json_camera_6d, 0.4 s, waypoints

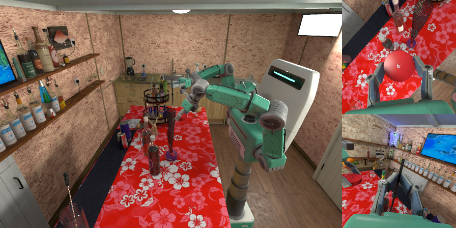R 12 -178 1141, -73 32 -60, -68 -34 65, 6. L 59 12 1011, -38 62 69, 65 -36 67, 66. Base. Camera 1951, -1 -88 -47
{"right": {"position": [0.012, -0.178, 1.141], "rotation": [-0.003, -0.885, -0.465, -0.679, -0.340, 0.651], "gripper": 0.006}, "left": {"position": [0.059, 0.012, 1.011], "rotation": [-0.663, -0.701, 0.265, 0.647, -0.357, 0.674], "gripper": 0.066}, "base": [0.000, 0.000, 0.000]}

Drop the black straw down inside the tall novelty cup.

{"right": {"position": [0.008, -0.095, 1.181], "rotation": [-0.004, -0.885, -0.465, -0.686, -0.336, 0.646], "gripper": 0.000}, "left": {"position": [0.059, 0.012, 1.011], "rotation": [-0.663, -0.700, 0.265, 0.647, -0.357, 0.674], "gripper": 0.056}, "base": [0.000, 0.000, 0.000]}
